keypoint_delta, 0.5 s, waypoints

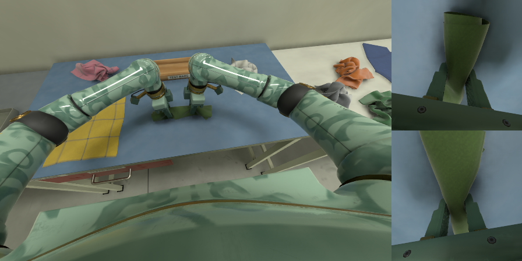R -18 473 366, -17 98 -2, 16 1 -99, 24. L -120 475 349, 17 99 2, -15 0 99, 28. Base. Camera 1365, 0 88 47, 100 0 0

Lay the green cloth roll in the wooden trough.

R500495500502501490499501511 L500495500502501487498501513 B500500500
